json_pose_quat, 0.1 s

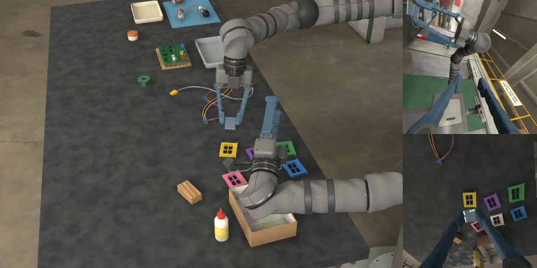R 674 -72 970, 11 12 -99, -98 18 -9, 28. L 598 114 1118, -32 -88 34, 22 28 93, 42. Camera 888 1160 1852, -8 -80 -60, -99 14 -5
{"right": {"position": [0.674, -0.072, 0.970], "rotation": [0.079, -0.642, 0.763, 0.011], "gripper": 0.028}, "left": {"position": [0.598, 0.114, 1.118], "rotation": [0.798, 0.569, -0.070, -0.186], "gripper": 0.042}}

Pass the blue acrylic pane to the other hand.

{"right": {"position": [0.685, -0.077, 0.927], "rotation": [0.032, -0.607, 0.794, 0.021], "gripper": 0.022}, "left": {"rotation": [0.798, 0.569, -0.071, -0.187]}}
